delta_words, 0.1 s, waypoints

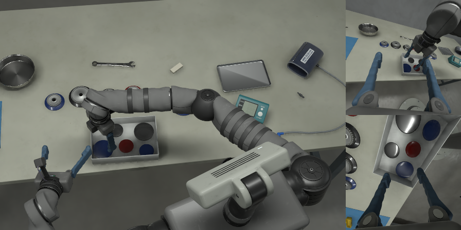R -163 1510 718, 0 100 0, 65 0 -76, 82. L -258 1367 601, 11 43 90, 99 -15 -5, 124. Camera 2394, 5 88 48, 100 -5 0

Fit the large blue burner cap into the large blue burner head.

R down 31 near 3 tipaway 0 L right 0
